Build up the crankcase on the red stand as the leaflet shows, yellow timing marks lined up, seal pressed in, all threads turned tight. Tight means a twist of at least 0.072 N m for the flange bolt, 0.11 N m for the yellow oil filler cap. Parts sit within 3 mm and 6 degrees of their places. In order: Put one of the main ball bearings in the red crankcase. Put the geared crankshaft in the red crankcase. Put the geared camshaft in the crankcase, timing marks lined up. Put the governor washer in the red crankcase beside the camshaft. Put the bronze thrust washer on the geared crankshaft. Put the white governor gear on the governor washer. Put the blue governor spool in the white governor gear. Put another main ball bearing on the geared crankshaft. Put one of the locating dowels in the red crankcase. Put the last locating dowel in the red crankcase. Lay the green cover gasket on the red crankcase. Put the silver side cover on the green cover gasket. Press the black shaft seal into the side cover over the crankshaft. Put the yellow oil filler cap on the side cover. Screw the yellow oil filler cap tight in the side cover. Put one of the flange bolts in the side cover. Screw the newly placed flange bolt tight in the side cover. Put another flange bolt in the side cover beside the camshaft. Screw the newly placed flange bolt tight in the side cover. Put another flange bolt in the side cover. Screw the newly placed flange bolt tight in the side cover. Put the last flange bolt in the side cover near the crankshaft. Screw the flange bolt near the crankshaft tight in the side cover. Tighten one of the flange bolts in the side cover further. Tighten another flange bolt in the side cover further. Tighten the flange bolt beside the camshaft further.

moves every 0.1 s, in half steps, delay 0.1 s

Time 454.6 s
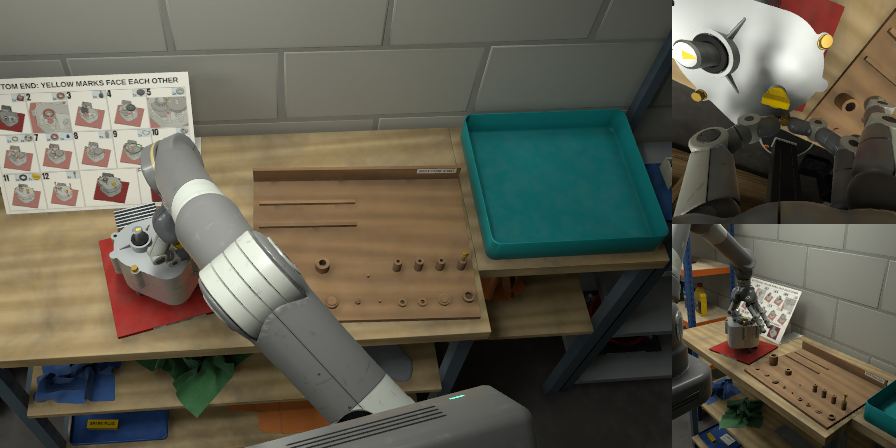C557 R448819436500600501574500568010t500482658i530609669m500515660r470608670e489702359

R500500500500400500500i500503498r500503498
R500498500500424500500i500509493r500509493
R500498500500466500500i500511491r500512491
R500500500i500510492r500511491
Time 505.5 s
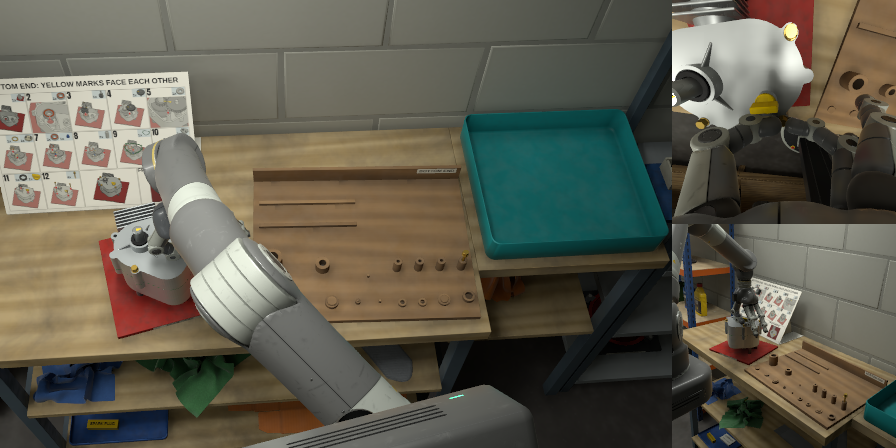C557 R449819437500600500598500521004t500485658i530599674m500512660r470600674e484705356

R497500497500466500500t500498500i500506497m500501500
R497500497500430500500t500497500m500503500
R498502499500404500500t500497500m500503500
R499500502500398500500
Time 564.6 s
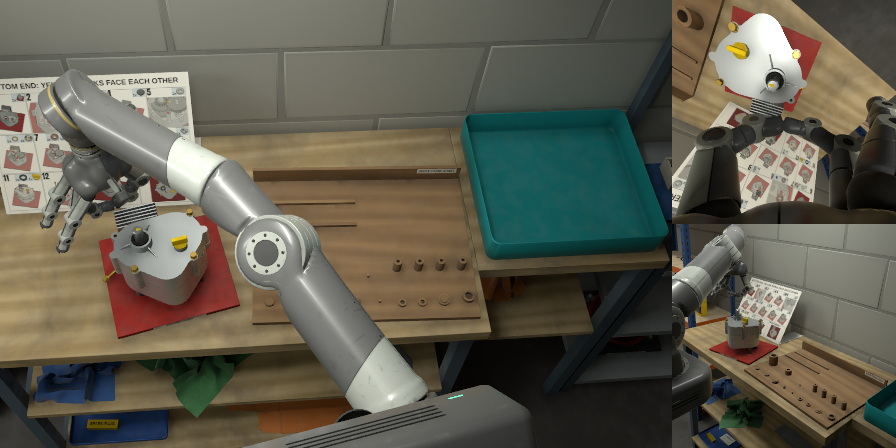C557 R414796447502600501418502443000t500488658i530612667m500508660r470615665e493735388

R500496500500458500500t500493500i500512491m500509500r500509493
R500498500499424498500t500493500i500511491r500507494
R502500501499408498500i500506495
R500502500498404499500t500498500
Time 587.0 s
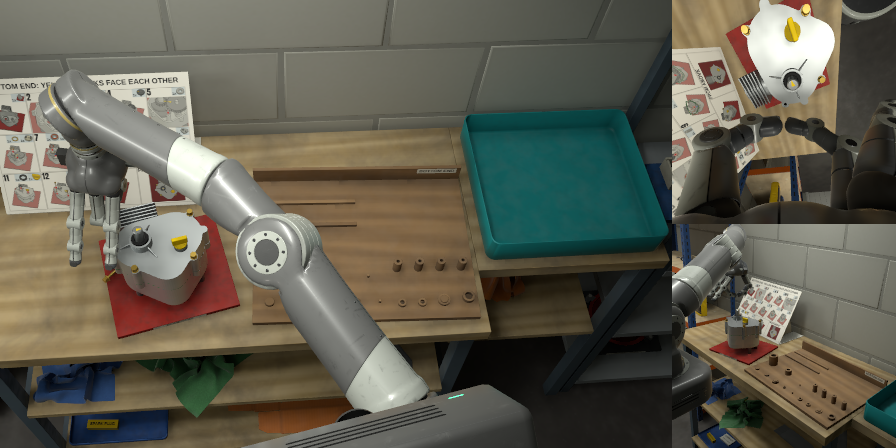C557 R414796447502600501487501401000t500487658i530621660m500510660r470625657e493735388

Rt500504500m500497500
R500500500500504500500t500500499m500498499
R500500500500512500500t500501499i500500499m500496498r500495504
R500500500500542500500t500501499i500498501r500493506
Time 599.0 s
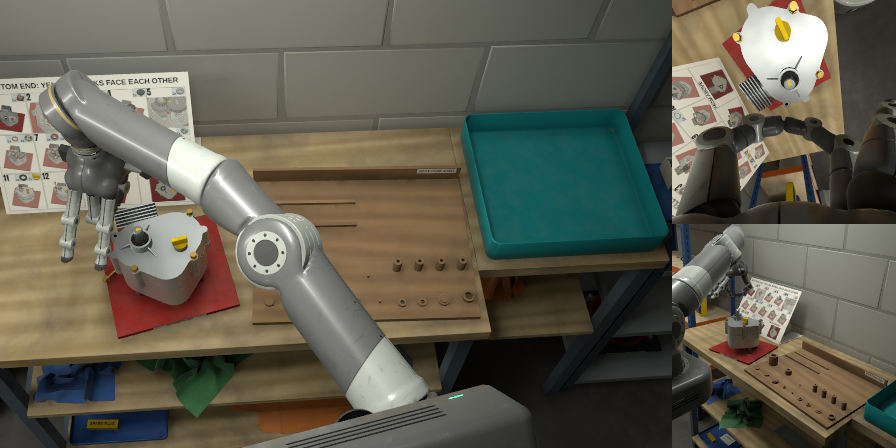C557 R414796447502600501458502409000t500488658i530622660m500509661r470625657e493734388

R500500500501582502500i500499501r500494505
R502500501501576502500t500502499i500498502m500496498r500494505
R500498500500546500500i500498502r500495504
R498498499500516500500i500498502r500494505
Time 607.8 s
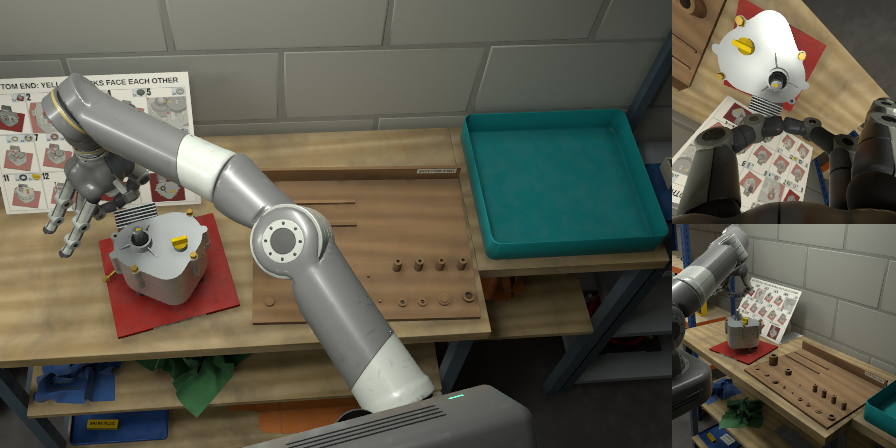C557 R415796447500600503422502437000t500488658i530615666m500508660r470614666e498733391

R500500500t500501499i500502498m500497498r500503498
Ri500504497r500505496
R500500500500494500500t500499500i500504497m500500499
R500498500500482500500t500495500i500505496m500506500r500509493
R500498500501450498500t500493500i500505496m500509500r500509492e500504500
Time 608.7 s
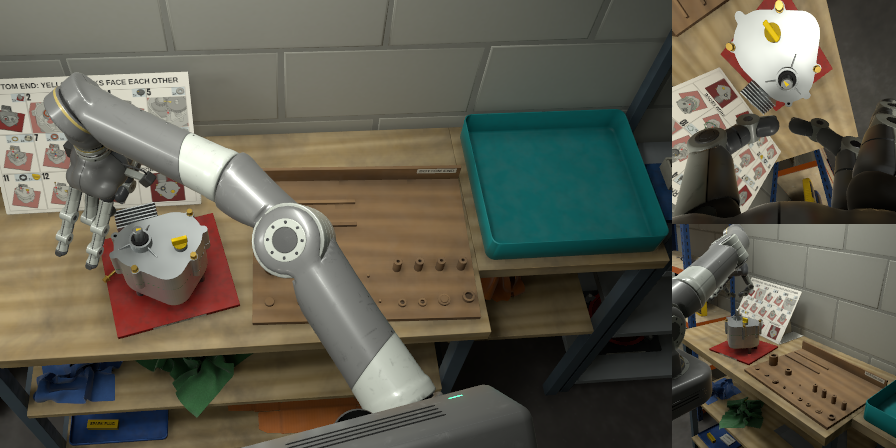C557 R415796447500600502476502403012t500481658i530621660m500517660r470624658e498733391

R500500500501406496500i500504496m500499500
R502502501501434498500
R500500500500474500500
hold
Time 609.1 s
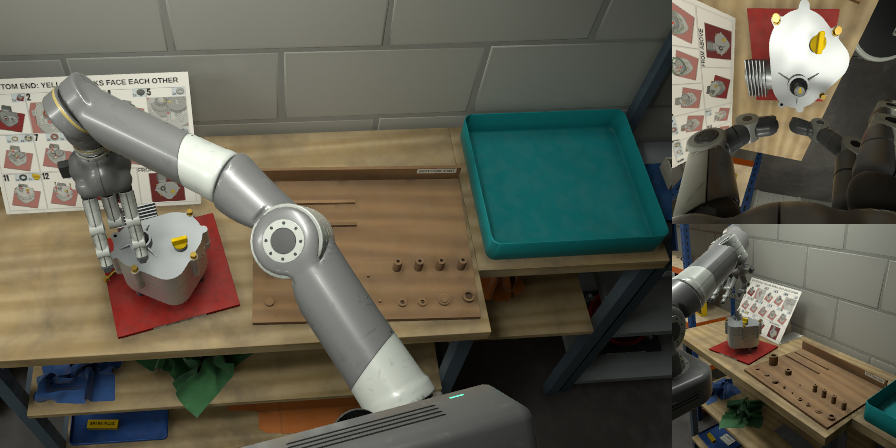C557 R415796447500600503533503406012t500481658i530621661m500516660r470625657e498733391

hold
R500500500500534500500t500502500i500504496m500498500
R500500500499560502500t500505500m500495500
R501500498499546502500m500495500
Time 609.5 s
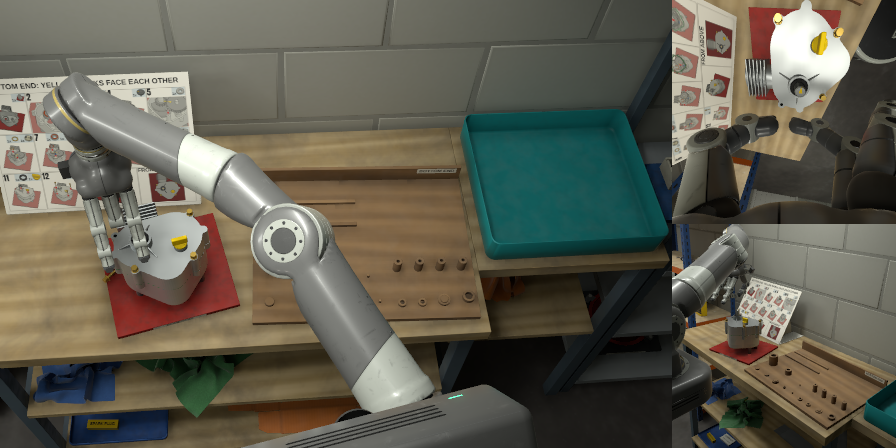C557 R415796447500600503517502401010t500482658i530621661m500515660r470625657e497733391

R502500499500526500500t500504500m500495500
R500500500500540500500t500504500m500495500
R498500499499564502500t500504500m500495500e504506501
R500500500501574502500t500504500
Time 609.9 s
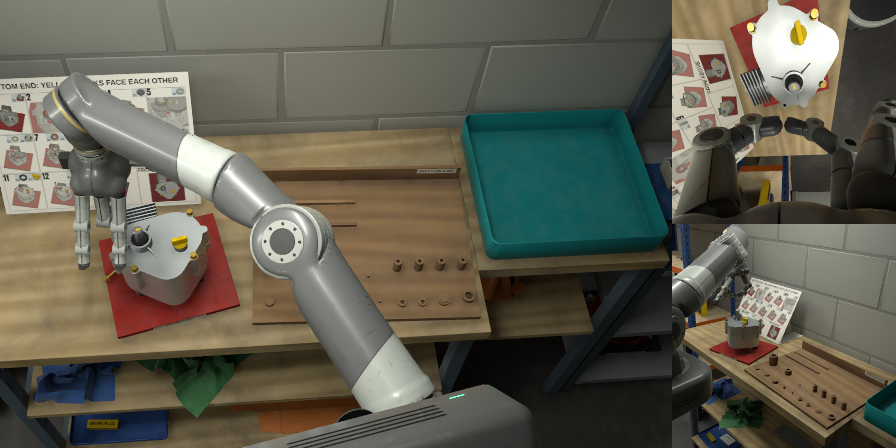C557 R415796447500600502483502402000t500487658i530620661m500509660r470625657e497734391

R501498502501576502500t500499500m500499499
R500498500499576502500t500501499i500503498m500496498r500497503
R501500498499572502500i500500499r500493506
R500500500499544502500t500502499i500498501m500496498
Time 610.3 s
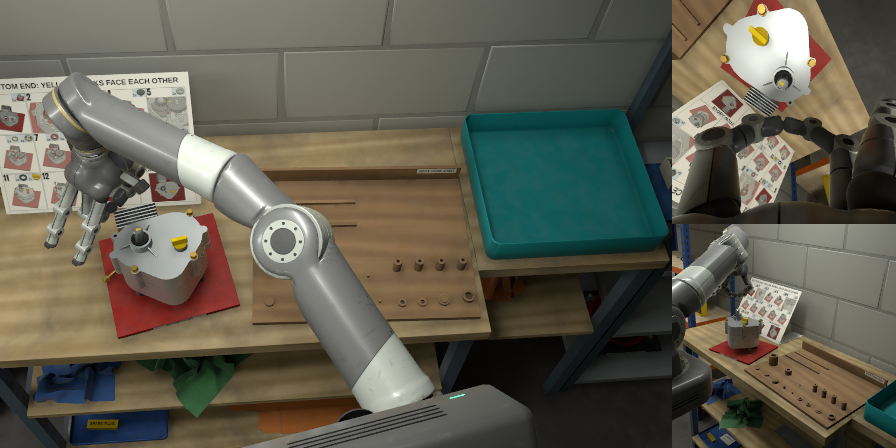C557 R415796447500600503431502428000t500487658i530621660m500508660r470623658e497733391

Ri500495504
Ri500494505r500495503
Ri500493505r500495504
hold
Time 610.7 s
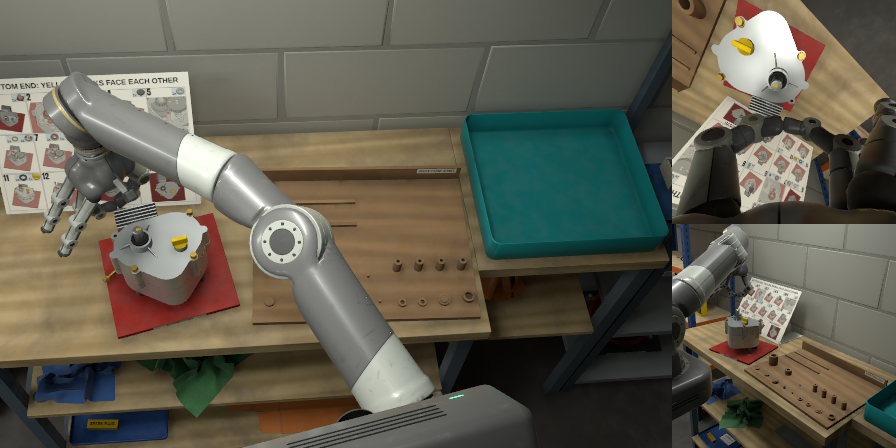C557 R415796447500600502423501437000t500488658i530615665m500507660r470615664e497733391

R502500501500494500500t500500499i500501499m500500499r500501499
R502498501500484500500t500496500i500509494m500505500r500507495
R500498500501452498500t500494500i500512491m500509500r500510492e502504501
R501500498501420498500i500509493r500508493
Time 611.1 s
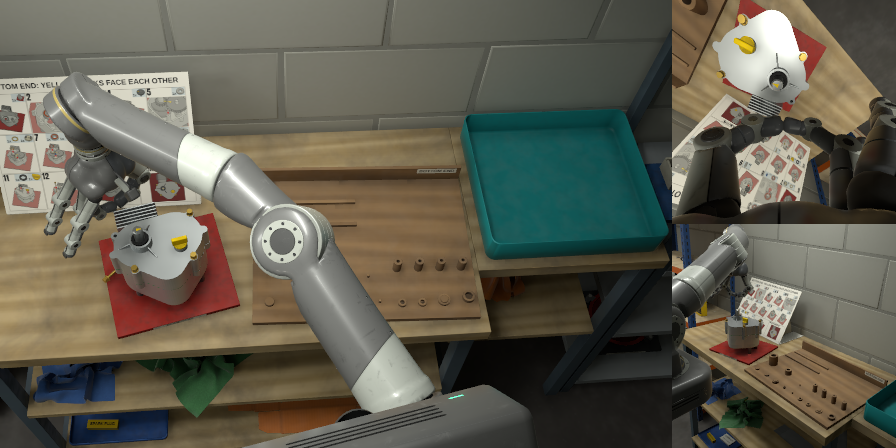C557 R415796447500600502430502429001t500486658i530618662m500510660r470618662e498733391

R502502499501406498500r500504496
R502500501501404498500r500502498
R500498500501404496500r500503497e496504499
R498500499501406496500r500503497
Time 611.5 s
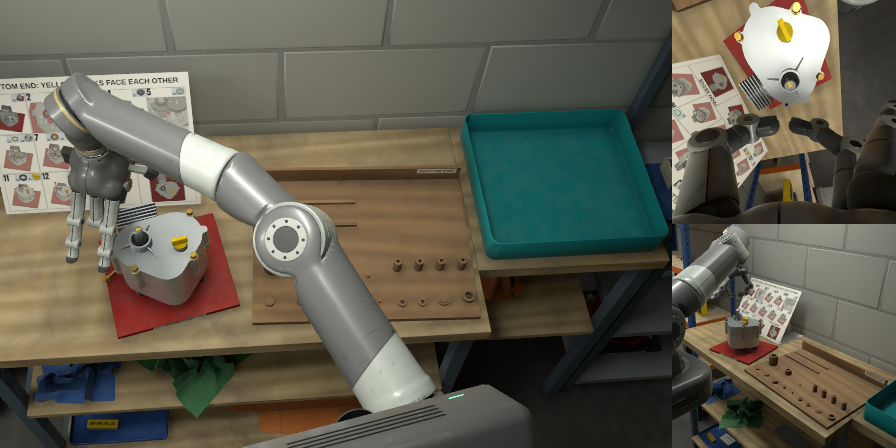C557 R415796447500600503494503400011t500482658i530624657m500516660r470621660e498733391

R500502500501434498500r500505496
R502500501500474500500r500503497
R502498501500496500500r500504496
hold
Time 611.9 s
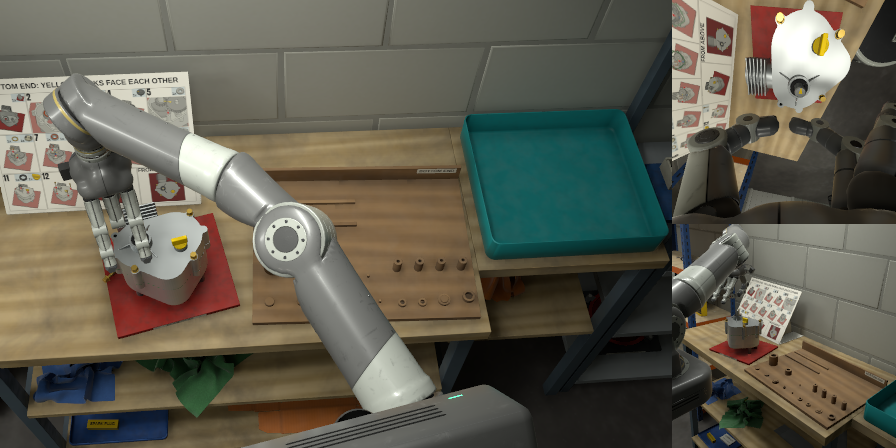C557 R415796447500600503533503406012t500482658i530624657m500516660r470623658e498733392

Rr500501499
R500500500500522500500
R499500502499550502500
R499500502499566502500
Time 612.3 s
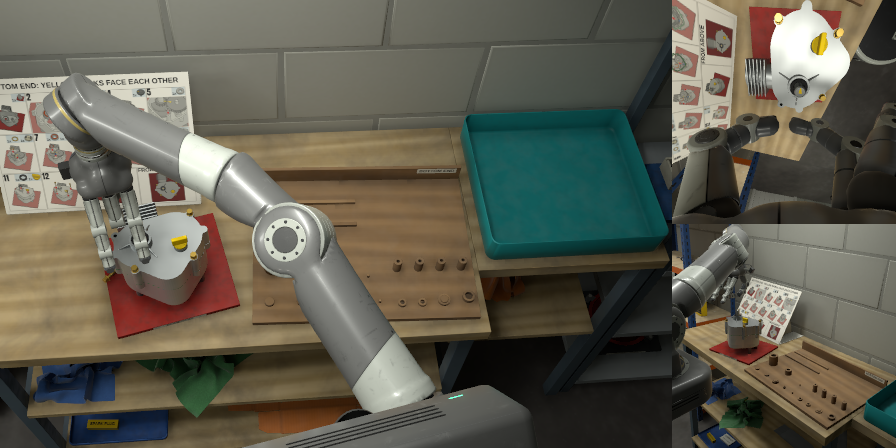C557 R415796447500600503521503402012t500482658i530624657m500516660r470625657e498733391

R500500500499568502500
R501498498499548502500e501504504
hold
R502500501500502500500
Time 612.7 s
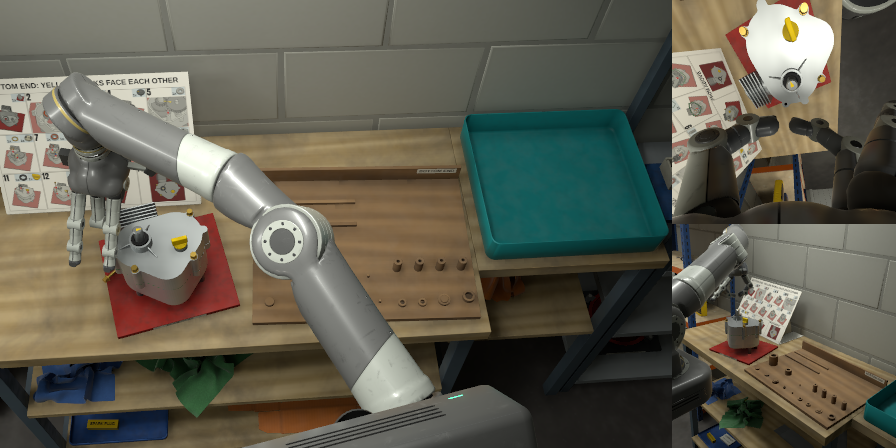C557 R415796447500600502480502402012t500482658i530624657m500516660r470625657e498734391

hold
hold
R500500500
Rt500505500m500495500
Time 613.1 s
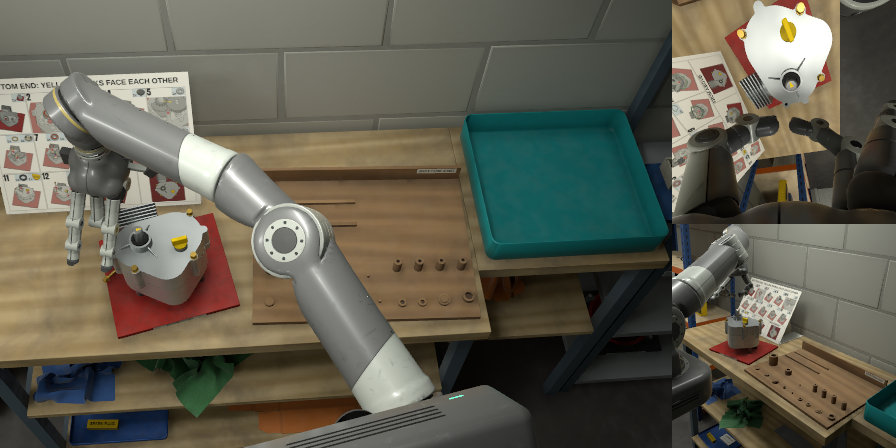C557 R415796447500600503480502402012t500482658i530624657m500516660r470625657e498734391

hold
Rm500495500
Rt500504500m500495500
Rm500495500
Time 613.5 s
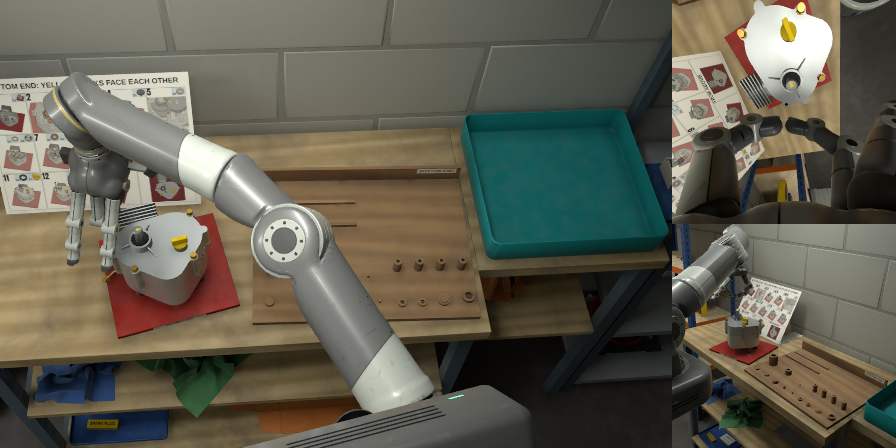C557 R415796447500600502480502402001t500486658i530624657m500511660r470625657e498734391

Rt500504500
R500500500500502500500t500499500m500499499
R500500500500506500500t500501499i500499501m500496498r500497502
R500500500500518500500i500496503r500494505
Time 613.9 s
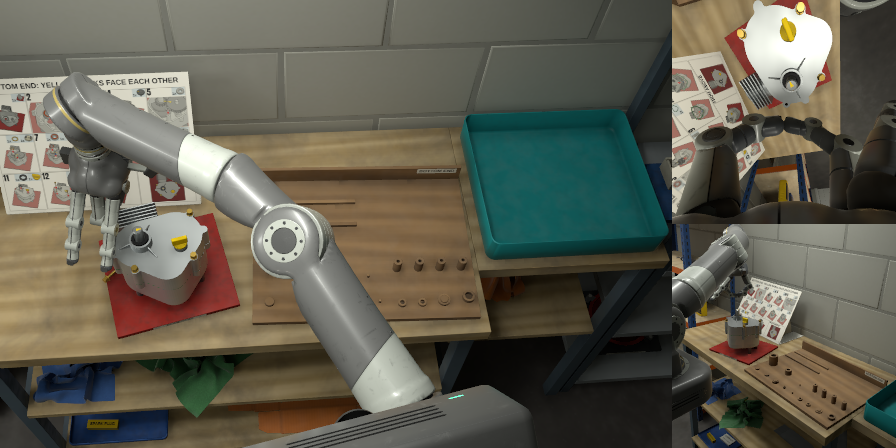C557 R415796447500600502478502402000t500488658i530624658m500508660r470624658e498734391

R500500500500546500500t500503499i500495504m500495498r500494505
R500498500499572502500t500502499i500495504m500497498r500495504
R500498500501584502500i500493505r500494504
R502500501501574502500i500493505r500494504
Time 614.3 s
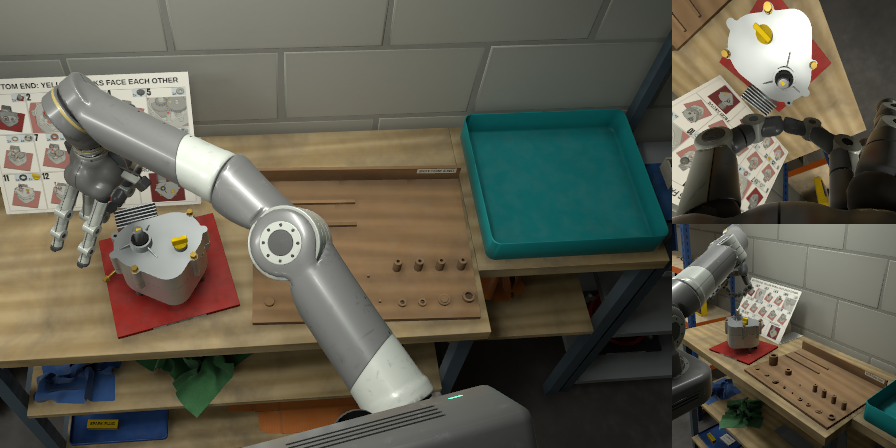C557 R415796447500600503435502424000t500488658i530617663m500508660r470616663e497733391

R502500501499540502500i500494504r500496503
Ri500496503r500498502
R500500500500500500500r500497502
Rt500501499
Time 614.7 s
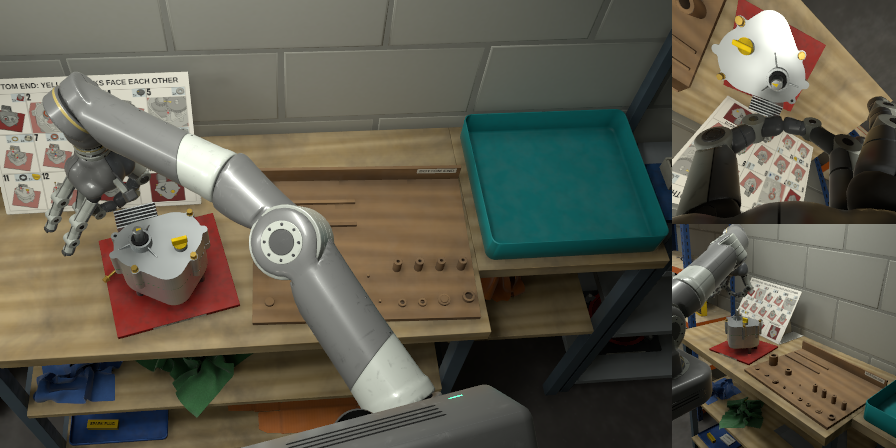C557 R415796447500600503422502437000t500488658i530611667m500508660r470612666e497733391

R500500500500498500500m500498498r500499501
R500498500500494500500t500498499i500505497m500502499r500505497
R500498500500478500500t500495500i500511492m500507500r500509493e503504503
R502498499501444498500t500493501i500512490m500509501r500512491
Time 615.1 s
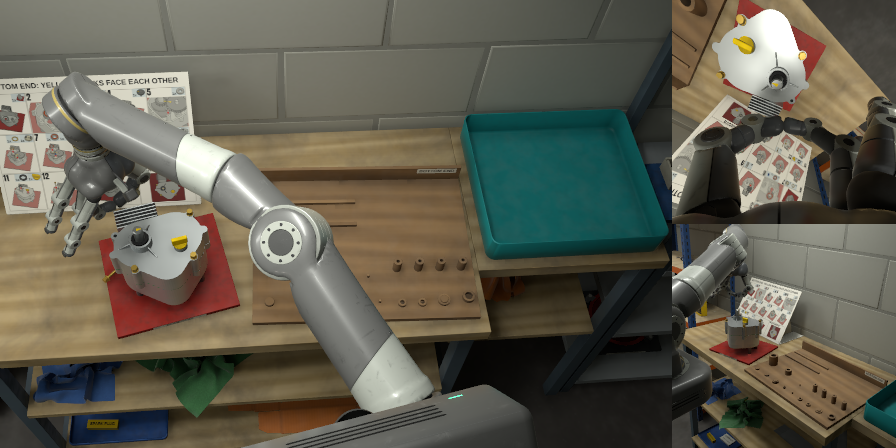C557 R415796447500600503428502431001t500486657i530617664m500510659r470615664e497734391

R502500499501416498500i500507494m500507501
R500500500501406498500t500497500i500505496m500503500r500505496
R500500500499404496500t500499500i500505496e498508499
R500500500499404496500i500503497
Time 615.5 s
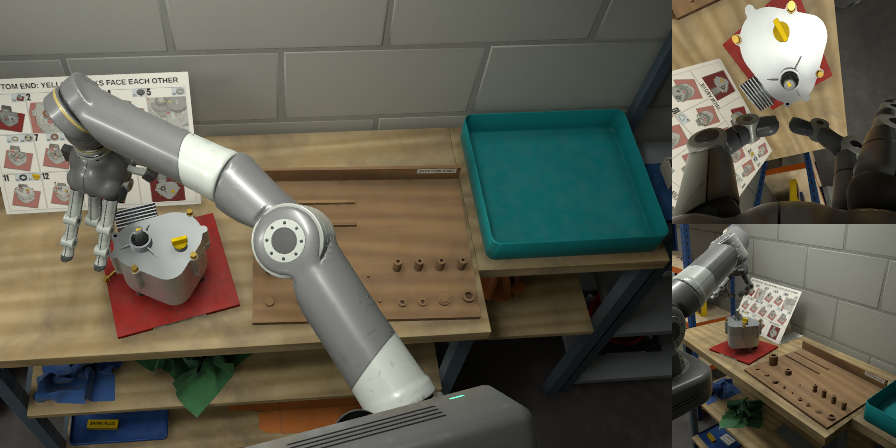C557 R415796447500600503489503401012t500481658i530624658m500516660r470624658e498734391

R502502501501408498500i500501499r500502498
R502500501500442500500
R501498498500480500500i500503497
R498500499i500502498
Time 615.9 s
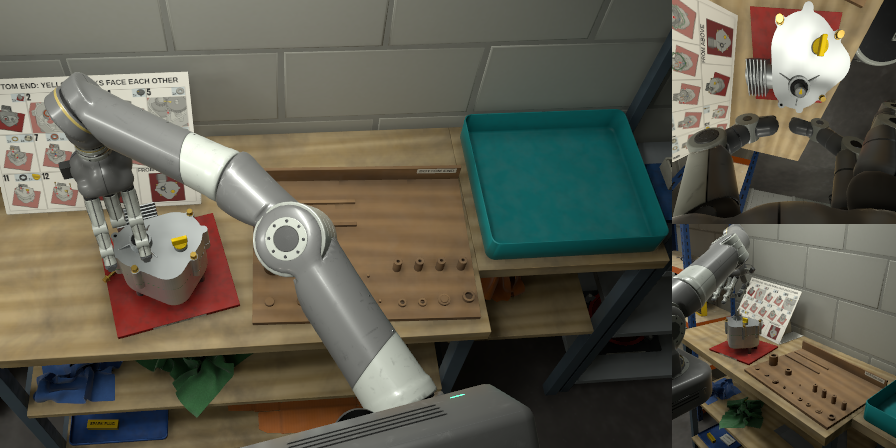C557 R415796447500600503533503406012t500481658i530623659m500516660r470623659e498733392

hold
Rt500503500m500497500r500502498
R502500499500500500500t500505500m500495500
Rt500505500e499494496
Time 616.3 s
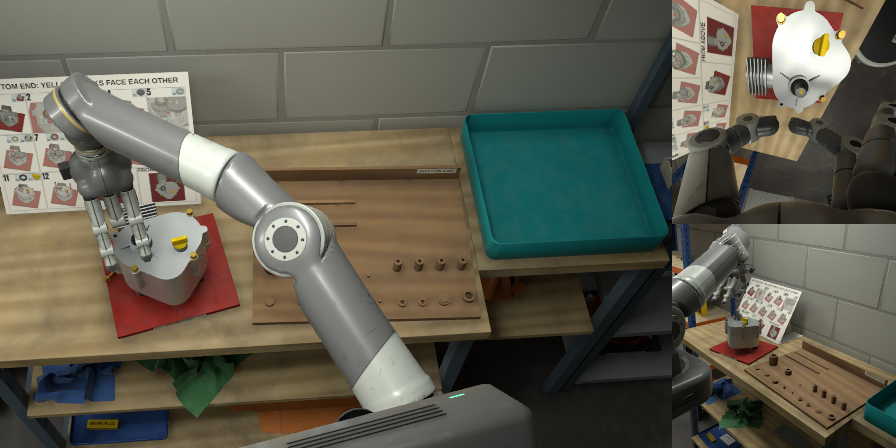C557 R415796447500600503533503406008t500483658i530622659m500514660r470623659e498733392

Rt500504500m500495500r500502498
R500498500t500504500m500495500
Rt500504500m500495500
Rt500504500
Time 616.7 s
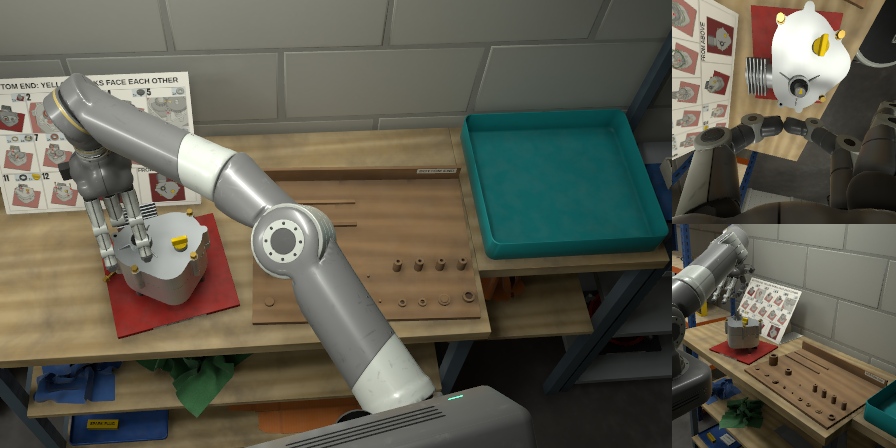C557 R415796447500600503533503406000t500488658i530622659m500509660r470622660e498732391

Rt500499499i500503497m500499499r500504496
R500500500500498500500t500498499m500501499
R501500498t500495499m500505499
R502500499502498501500t500494500i500504496m500507500r500504496
Rm500507500
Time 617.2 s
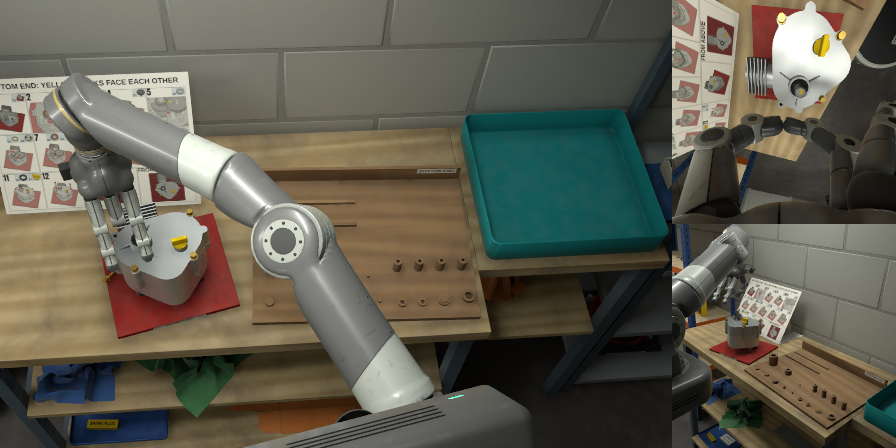C557 R415796447500600503534503406003t500485657i530622660m500511660r470622660e499732391

R501498498500498500500
Rm500502500
hold
hold
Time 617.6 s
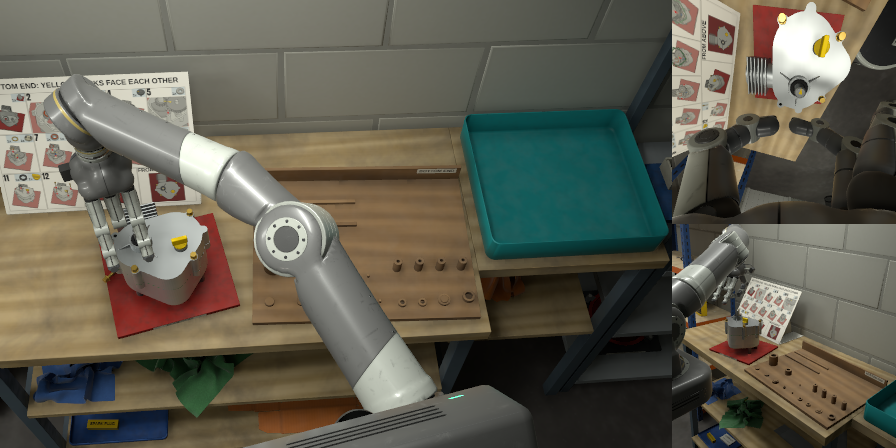C557 R415796446500600503535503407012t500482658i530622659m500517660r470622660e499732391

R502500501499526502500t500504500i500503497m500497500r500503497
R500500500499548502500t500505500m500495500
R500500500499536502500t500505500m500495500
R500500500500522500500t500504500i500503497m500495500
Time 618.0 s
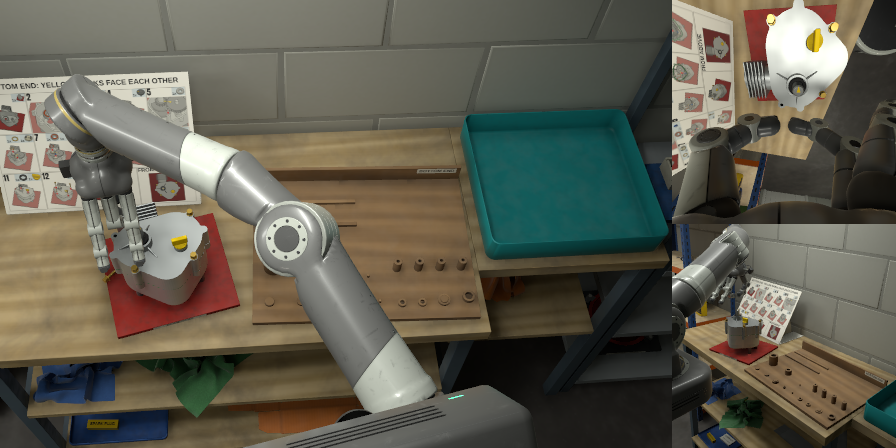C557 R415796446500600503514503401005t500485658i530621660m500513660r470621660e499731391

R502500501500542500500t500504500m500495500
R500500500499568502500m500495500
R499500498499580504500t500501500m500499500e505502504
R500500500499582504500t500501499i500503497m500496498r500503497
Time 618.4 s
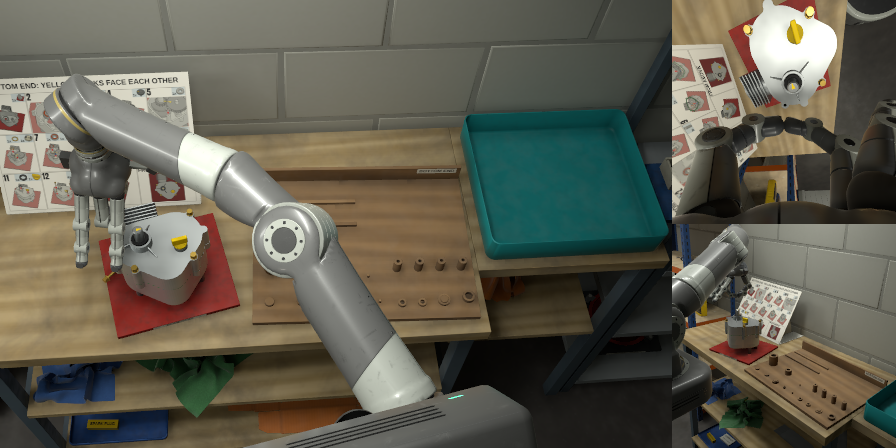C557 R415796446500600503475503403000t500488658i530621661m500509661r470621660e499732391

R502500501499582502500t500502499i500500499r500500499
R500498500501576502500i500499501r500498501
R499498498499546502500i500499501r500499501
R502500501500516500500r500501499
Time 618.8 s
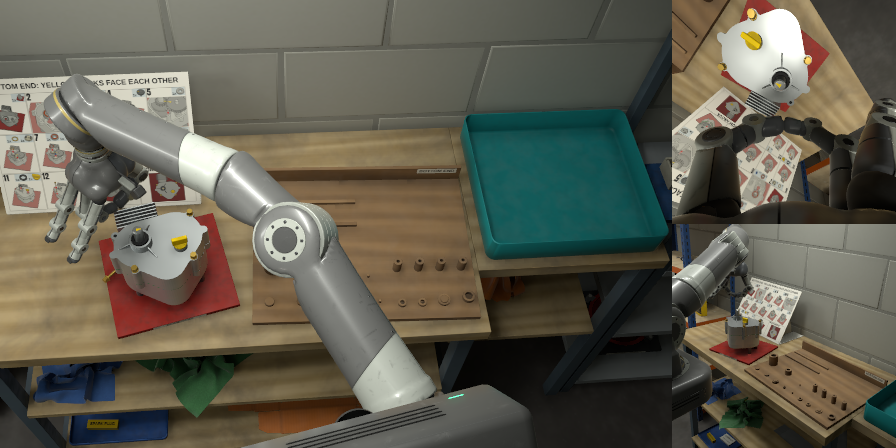C557 R415796446499600504426502433000t500488658i530617663m500508660r470616665e499731391

R501502502500502500500i500499500r500502498
R500500500
R501498498500498500500r500499501
R500498500500494500500t500499499i500503498m500500499r500501499
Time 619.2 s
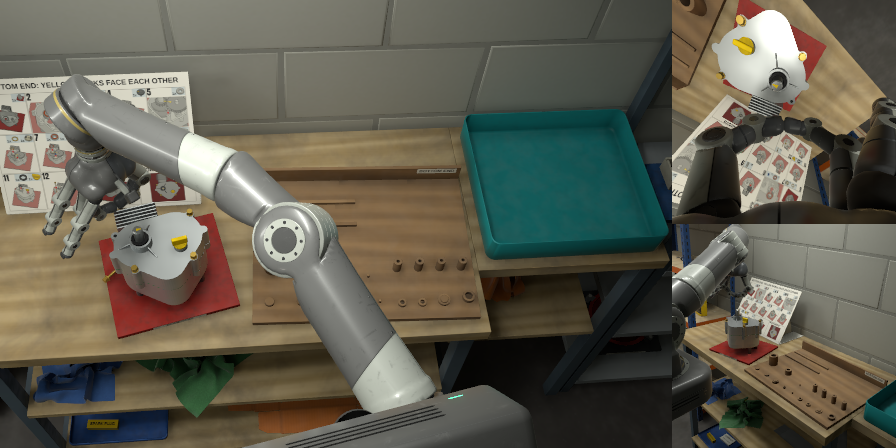C557 R415796446499600503424502435000t500488658i530616664m500508660r470617663e499731391

R500498500500482500500t500495500i500506495m500505500r500505496
R500500500501450498500t500493500i500507494m500508500r500508493e503504503
R502500501501420496500
R502500501501408498500
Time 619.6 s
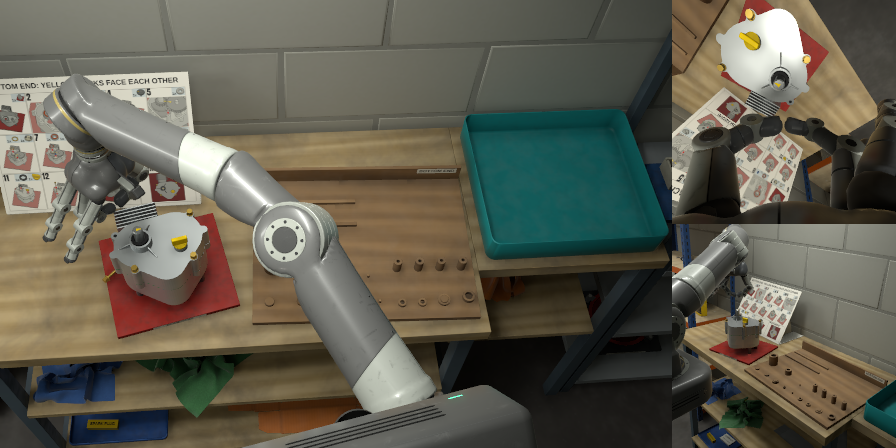C557 R415796446500600503445502417007t500484658i530623659m500514660r470623659e499732391

R500498500501404498500
R502500501501404496500e499504502
R501500498501406496500
R500502500501434498500
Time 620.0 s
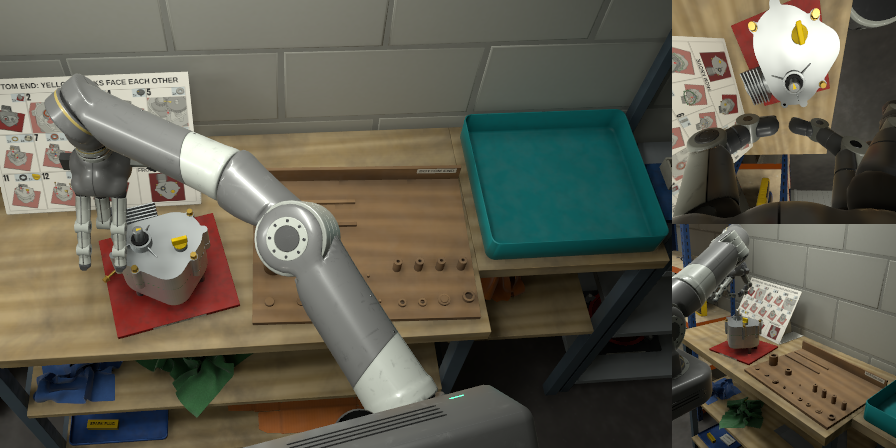C557 R415796446499600503515503401011t500482658i530624657m500516660r470625657e500731392

hold
R502500501500496500500
hold
R500500500500502500500t500503500m500498500
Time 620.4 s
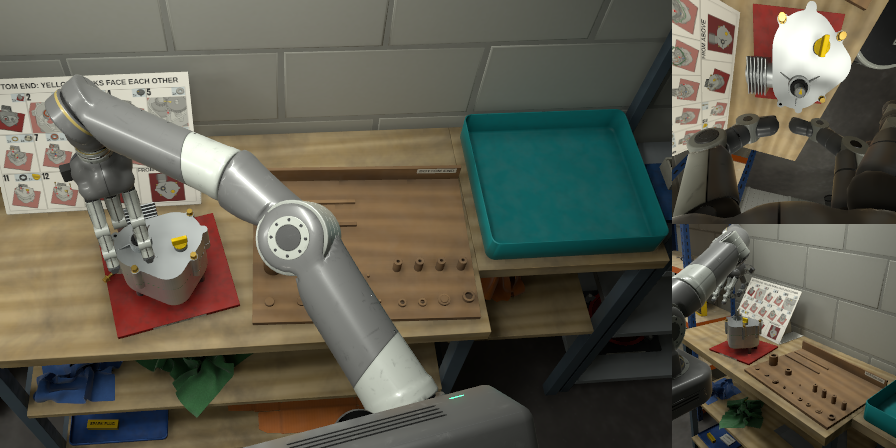C557 R415796446499600503536503407011t500481658i530624657m500516660r470625657e500731392

R500498500500526500500t500506500m500495500
R500500500499558502500m500495500
R500500500499556502500t500504500m500495500
R501500498500532500500t500504500m500495500
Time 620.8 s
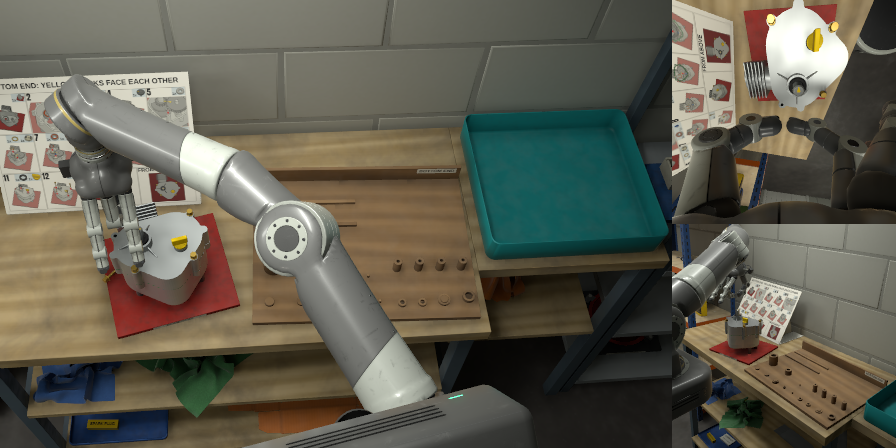C557 R415796447499600503509503400002t500486658i530624657m500512660r470625657e499731391

R501498498499538502500m500495500
R500500500499568502500t500501500m500499500e501506502
R502500501499588502500t500501499i500498502m500496498r500498502
R500502500499594504500t500502499i500495505r500493506
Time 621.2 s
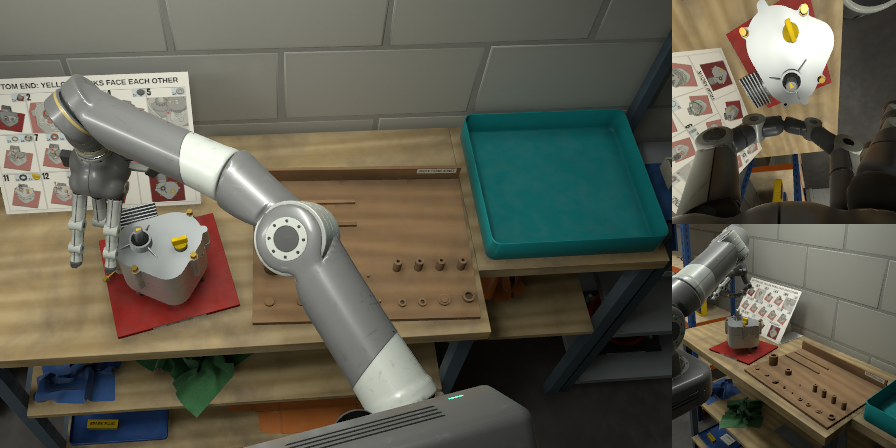C557 R415796446500600503467503405000t500488658i530624657m500509661r470625657e499732391

R500498500499590504500i500493506r500493506
R500498500499556502500i500493506r500493505
R500500500500520500500i500496503r500494504
Ri500497502r500494504
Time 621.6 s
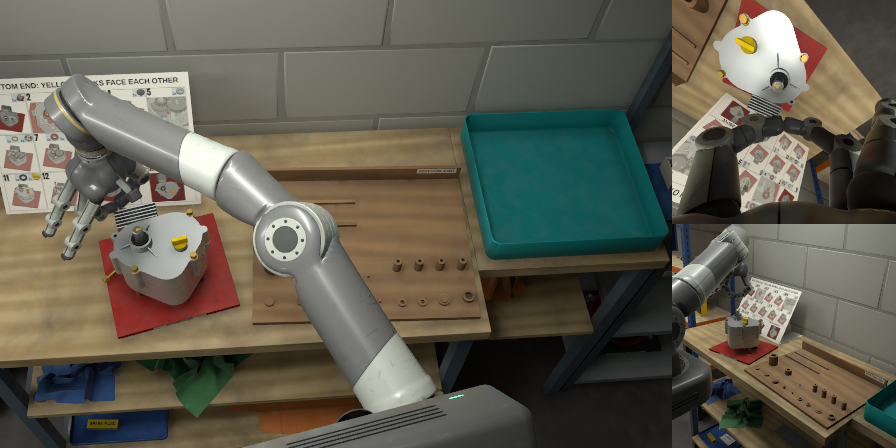C557 R415796446500600503424502435000t500488658i530617663m500508660r470616664e498731391

Rr500496503
Ri500498501
R500498500500494500500t500500499i500501499m500499498r500501499
R500496500500484500500t500496499i500506495m500504499r500508494
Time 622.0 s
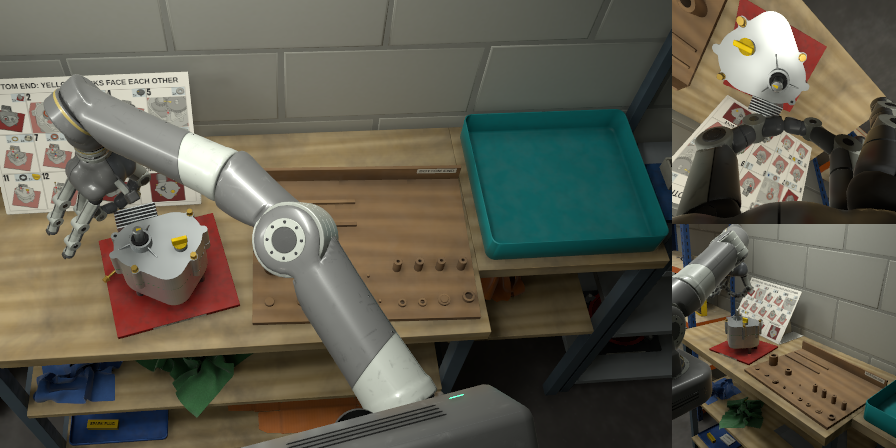C557 R415796446500600503424502435000t500488658i530614665m500508660r470612667e498731391

R500498500500454500500t500493500i500510492m500508500r500512491e505504504
R502500501501422498500i500509493
R502502501501406496500i500505496r500506495
R500500500501404496500m500502500
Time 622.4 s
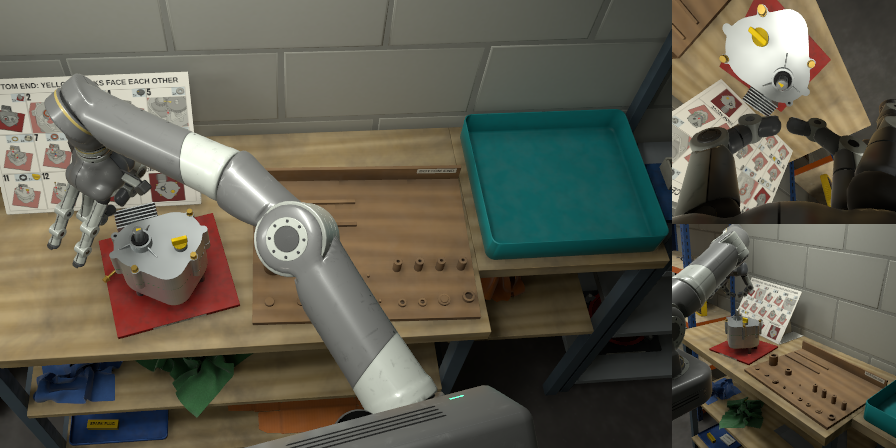C557 R415796447499600503459503409009t500483658i530625657m500515660r470623659e499731391

R501500498501404498500e501500504
R500500500501406498500
R502500501501432498500
R500498500501470498500
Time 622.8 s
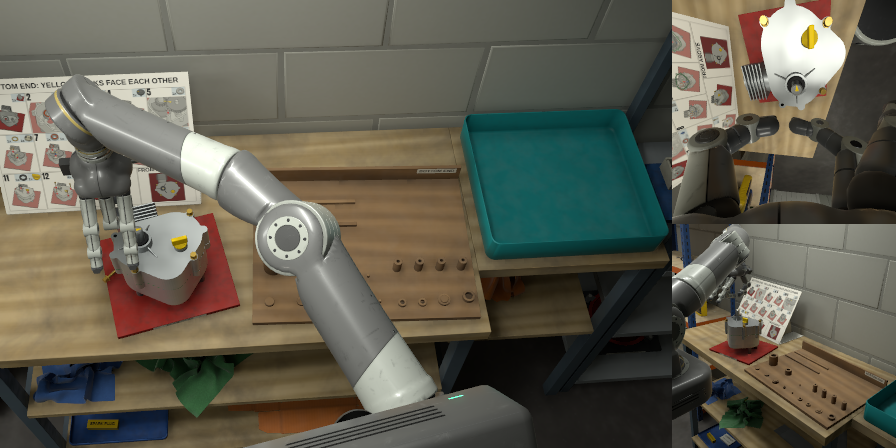C557 R416796447499600503529503404011t500482658i530625657m500516660r470625657e500731391

hold
hold
R502502501500504500500t500501500m500499500
R501500498500512500500t500505500m500495500
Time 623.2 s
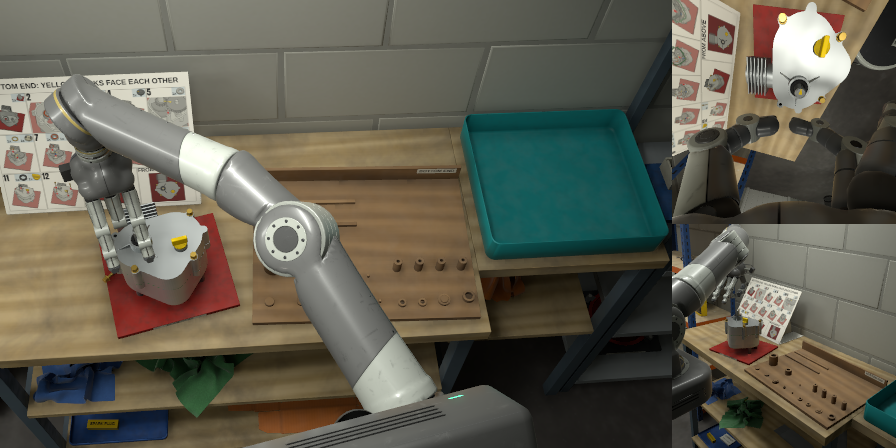C557 R415796446500600503535503407011t500482658i530625657m500516660r470625657e499731391

R501500498500518500500
R500500500499516502500t500505500m500495500
R500500500499518502500t500504500m500495500
R502498501499546502500t500504500m500495500e501504504
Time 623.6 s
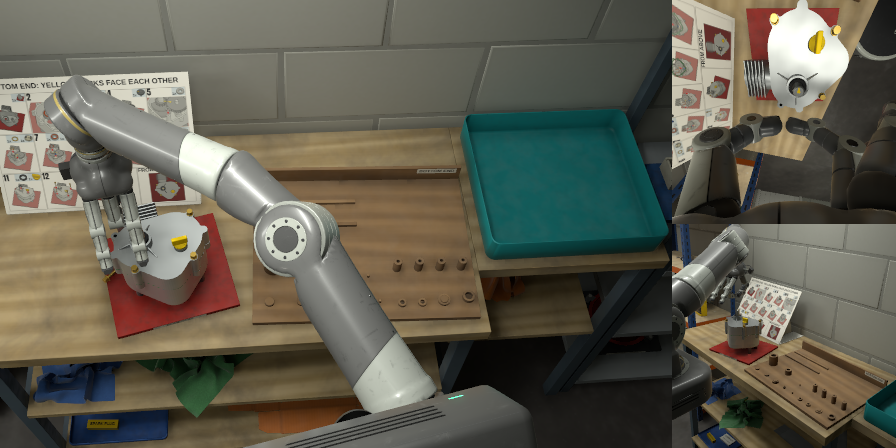C557 R415796446499600503524503403001t500487658i530625657m500511660r470625657e499731391

R500500500499578502500t500504500
R500500500499592502500t500501499i500499501m500497498r500499501
R500500500499594502500t500501499i500495504m500496498r500494505
R500498500501594504500t500501499i500493506r500493506e501500504
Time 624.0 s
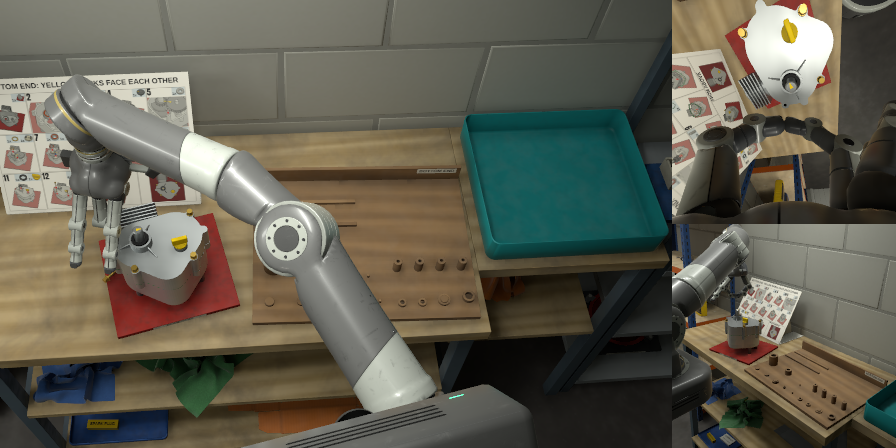C557 R415796446500600503466503406000t500489658i530624657m500509660r470624657e499731391

R500500500501586504500t500502499i500493506m500496498r500493506
R502500501499552502500i500493505r500493505
R502498501500518500500
Ri500497502r500496502
